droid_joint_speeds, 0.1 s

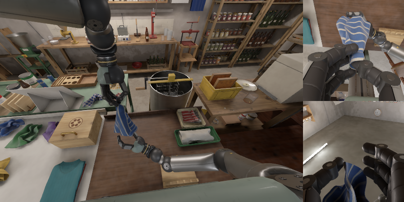R joints 26 26 -95 92 42 23 -54, 418 136 200, 47 83 30, -87 50 0, 30, tips 0 -25 145, 23 23 147, 0 23 147, -23 23 147. L joints 142 19 -123 104 -69 55 -101, 442 101 471, -21 0 -98, 1 -100 -1, 0, tips 0 5 142, 23 -2 144, 0 -13 147, -23 -2 144. Torso joints 851. Base. Camera 134 -9 778, 68 -8 -73, -11 -99 0

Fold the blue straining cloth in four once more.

[0.00, 0.00, 0.00, 0.00, 0.00, 0.00, 0.00, 0.77, 0.000, 0.000, 0.000, 0.000, 0.000, 0.000, 0.000, 0.000, 0.000, 0.000, 0.000, 0.000, 0.00, 0.00, 0.00, 0.00, 0.00, 0.00, 0.00, 1.00, 0.000, 0.000, 0.000, 0.000, 0.000, 0.000, 0.000, 0.000, 0.000, 0.000, 0.000, 0.000, 0.000, 0.000, 0.000, 0.00]
